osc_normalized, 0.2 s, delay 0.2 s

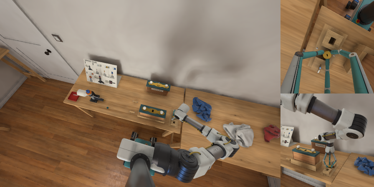R 431 -269 37, 0 1 -100, 7 100 1, 26, tips 0 -19 198, 16 10 199, -17 11 199. Base. Camera 35 7 1244, 43 12 -89, 27 -96 -1

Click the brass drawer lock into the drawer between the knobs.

[-0.001, 0.006, 0.182, 0.001, 0.002, -0.021, 0.87, 0.000, 0.000, 0.000, 0.000, 0.000, 0.000, 0.000, 0.000, 0.000, 0.000, 0.000, 0.000]
